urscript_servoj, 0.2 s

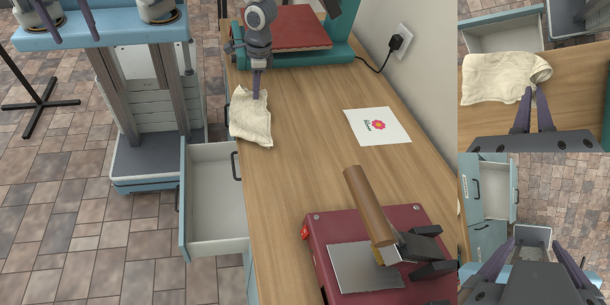R joints -38 1 117 0 62 38, 530 9 1119, 0 0 -100, 0 -100 0, 80. L joints 48 34 120 2 25 36, 534 463 902, 2 0 -100, -100 7 -2, 9. Torso joints 741. Camera 1198 329 1465, -61 4 -79, 9 100 -2
servoj([-0.6607, 0.0238, 2.0396, -0.0003, 1.0788, 0.6602]) # right
rq_move(0) # right
servoj([0.8389, 0.5987, 2.0918, 0.0349, 0.4377, 0.6276]) # left
rq_move(226) # left
set_torso([0.741])

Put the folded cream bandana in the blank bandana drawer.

servoj([-0.6613, 0.0246, 2.0397, -0.0002, 1.0777, 0.6604]) # right
servoj([0.8176, 0.5362, 2.0592, 0.0285, 0.5317, 0.6538]) # left
rq_move(240) # left
